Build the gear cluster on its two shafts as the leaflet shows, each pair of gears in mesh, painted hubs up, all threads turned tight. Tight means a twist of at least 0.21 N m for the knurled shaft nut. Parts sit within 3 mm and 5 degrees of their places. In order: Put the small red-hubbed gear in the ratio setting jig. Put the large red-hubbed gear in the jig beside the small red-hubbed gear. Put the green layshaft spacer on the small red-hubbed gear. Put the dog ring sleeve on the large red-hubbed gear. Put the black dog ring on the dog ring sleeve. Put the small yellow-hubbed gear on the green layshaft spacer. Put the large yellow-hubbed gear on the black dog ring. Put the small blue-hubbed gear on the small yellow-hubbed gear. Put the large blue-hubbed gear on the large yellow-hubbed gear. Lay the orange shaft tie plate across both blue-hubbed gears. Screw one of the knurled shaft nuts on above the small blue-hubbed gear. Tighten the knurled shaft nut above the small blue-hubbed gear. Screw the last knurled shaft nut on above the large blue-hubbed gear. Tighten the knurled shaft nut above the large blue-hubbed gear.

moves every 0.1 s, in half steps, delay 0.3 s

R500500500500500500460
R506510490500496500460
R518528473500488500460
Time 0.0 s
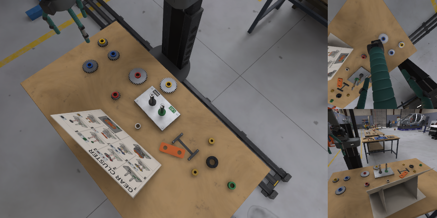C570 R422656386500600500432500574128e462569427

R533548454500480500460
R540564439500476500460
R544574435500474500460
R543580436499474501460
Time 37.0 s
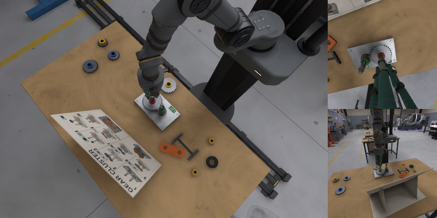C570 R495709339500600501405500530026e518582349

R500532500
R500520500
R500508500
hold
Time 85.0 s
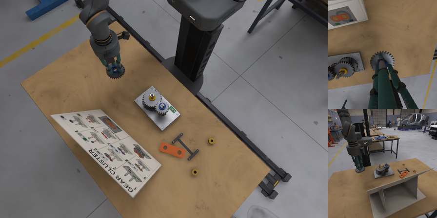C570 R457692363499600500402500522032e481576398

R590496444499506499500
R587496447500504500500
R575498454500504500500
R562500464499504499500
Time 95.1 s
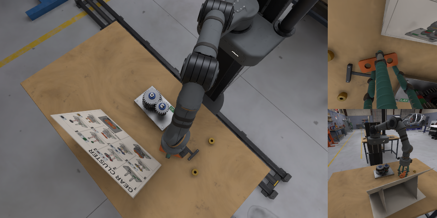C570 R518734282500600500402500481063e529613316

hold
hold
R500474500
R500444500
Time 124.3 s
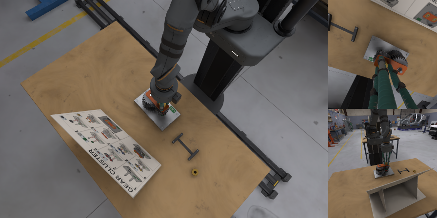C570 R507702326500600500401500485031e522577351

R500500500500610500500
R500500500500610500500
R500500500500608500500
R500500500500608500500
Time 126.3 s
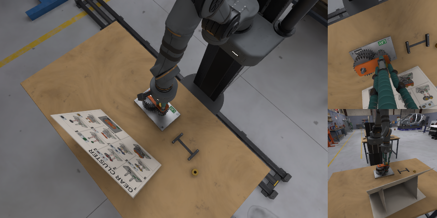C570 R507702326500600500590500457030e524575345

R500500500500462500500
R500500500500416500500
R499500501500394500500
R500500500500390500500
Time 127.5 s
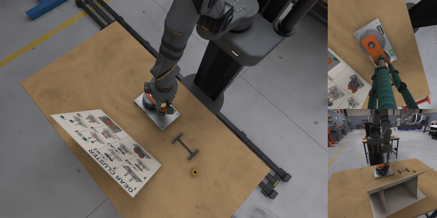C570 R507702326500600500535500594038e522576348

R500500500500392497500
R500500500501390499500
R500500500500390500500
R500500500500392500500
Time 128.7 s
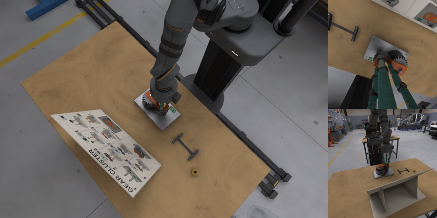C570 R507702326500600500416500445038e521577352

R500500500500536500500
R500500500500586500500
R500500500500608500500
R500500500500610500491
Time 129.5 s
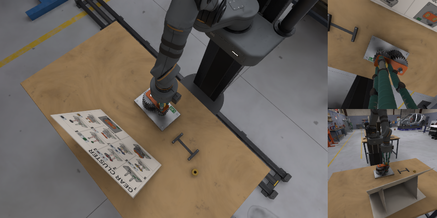C570 R507702326500600500401500485030e521577351

R500500500500608500500
R500500500500610500500
R500500500500610500500
R500500500500608500500
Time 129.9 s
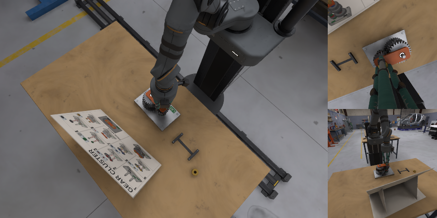C570 R507702326500600500423500563030e522576349

R500500500500608500500
R500500500500610500500
R500500500500610500500
R500500500500610500500
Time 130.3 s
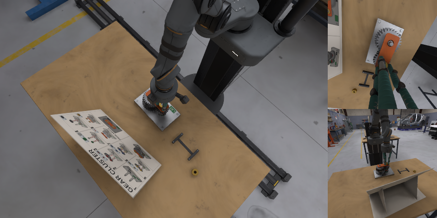C570 R507703326500600500495500600030e522576347

R500500500500610500500
R500500500500608500500
R500500500500608500500e499500501
R500500500500610500500
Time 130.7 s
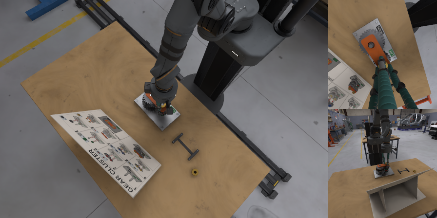C570 R507703326500600500572500570030e523575346

R499500501500610500500
R500500500500602500500
R500500500500562500500
R500500500500520500500
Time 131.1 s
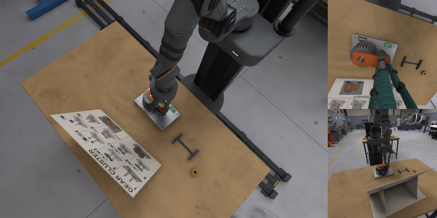C570 R507703326500600500600500494030e523575345

hold
hold
R500500500500506500510
R500500500500504500507
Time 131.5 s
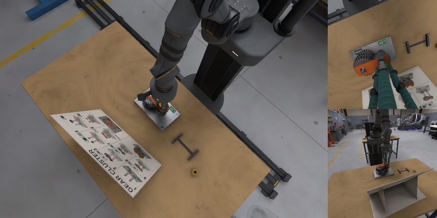C570 R507703326500600500590500457030e524575345

R500500500500464500500
R500500500500418500500
R499500501500398500500
R499500501500396500500
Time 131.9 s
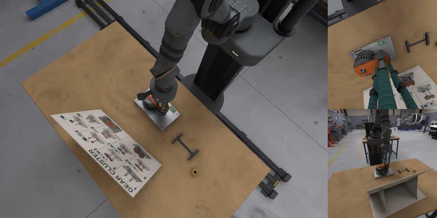C570 R507703326500600500591500458037e524575345

R500500500500396500500
R501500499499396499500
R500500500499396499500
R500500500500396500500
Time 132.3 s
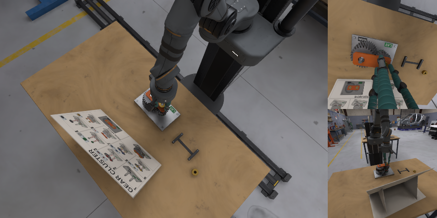C570 R507703326500600500595500533037e523575346

R500500500500396500500
R500500500500396500500
R500500500499396499500
R500500500499396499500
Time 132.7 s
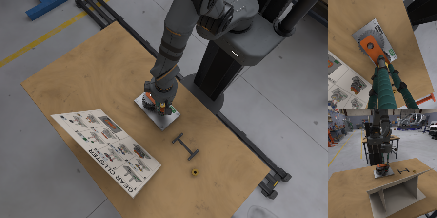C570 R507703326500600500542500591037e522576347

R500500500500396500500
R500500500500396500500
R500500500500396500500
R500500500500396500500
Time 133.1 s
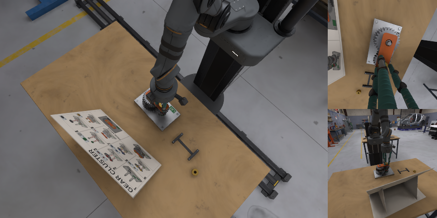C570 R507703326500600500465500594037e522576349

R500500500500396500500
R500500500500396500500
R500500500501396499500
R500500500501402499483
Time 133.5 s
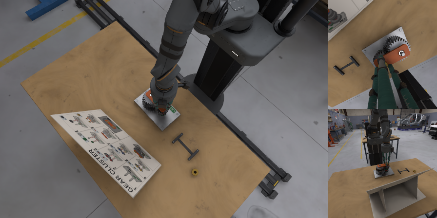C570 R507703326500600500408500540037e522577350

R499500499500434500500
R500500500500470500500
hold
hold
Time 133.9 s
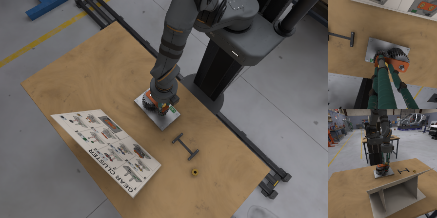C570 R507703326500600500405500467033e521577351

R500500500500542500500
R500500500500582500500
R500500500500596500500
R500500500500596500500
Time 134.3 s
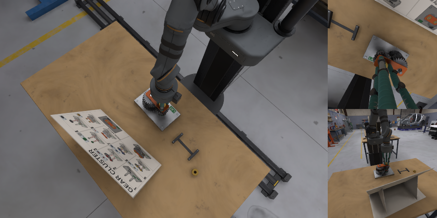C570 R507703326500600500407500464030e521577351

R500500500500596500500
R500500500500598500500
R500500500500598500500
R500500500500596500500
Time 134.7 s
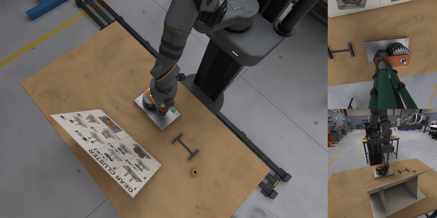C570 R507703326500600500406500535029e521577350

R500500500500596500500
R500500500500596500500
R500500500500598500500
R500500500500598500500
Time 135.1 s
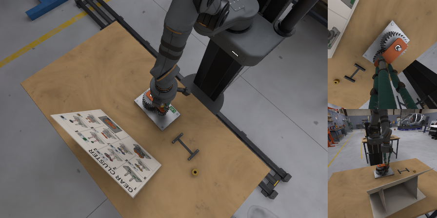C570 R507703326500600500455500589029e522576349

R500500500500596500500
R500500500500594500500
R500500500500584500500
R500500500500574500500
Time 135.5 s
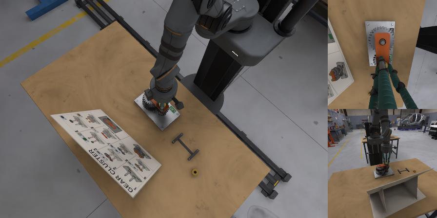C570 R507703326500600500528500596029e522576347

R500500500500570500500
R500500500500568500500
R500500500500568500500
R500500500500564500500
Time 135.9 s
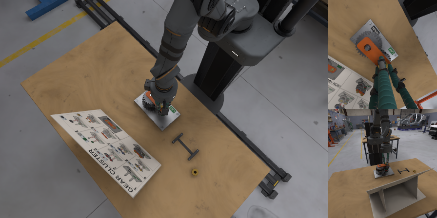C570 R507703326500600500579500562029e523575346

R500500500500540500500
hold
hold
R500500500500502500510
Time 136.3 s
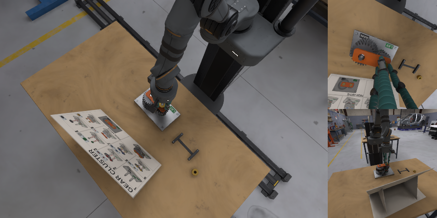C570 R507703326500600500598500519029e524575345

hold
hold
hold
hold
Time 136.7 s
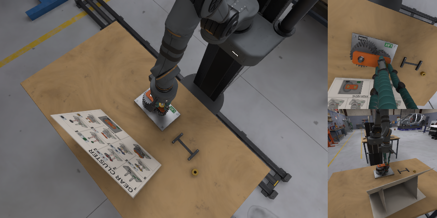C570 R507703326500600500599500517031e524575345

hold
R502476494500496500500e509488516
R509456484500486500504
R523458456500462500500
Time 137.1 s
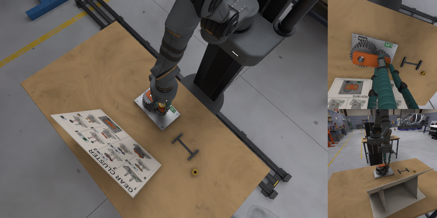C570 R507703326500600500599500516040e524575345

R541472427501438499500
R548488409501428499500
R548500406500424500500
R550506408500424500500
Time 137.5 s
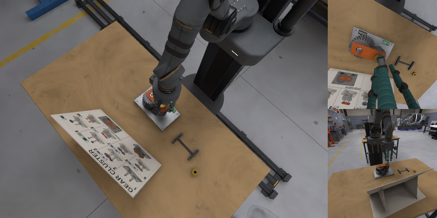C570 R512694317500600500590500543044e530572345

R550508408499424499500
R550512408499426499500
R550516408497428500500
R548520409497430500500
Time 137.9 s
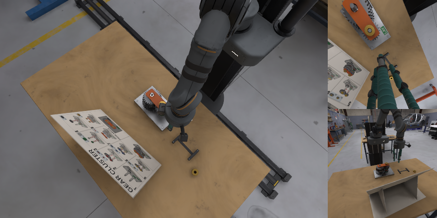C570 R523695297500600501552499586044e538578333

R547524411497432500500
R546532412499434499500
R543542415499438499500
R539554423497448500500
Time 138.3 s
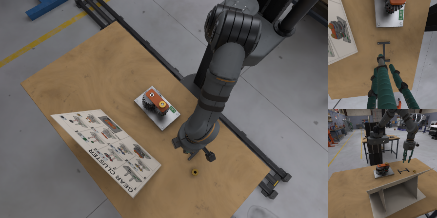C570 R534700277500600501500499600044e545587320

R536560433497460500500
R527560449497474500500
R515556465497484500500
R506542478
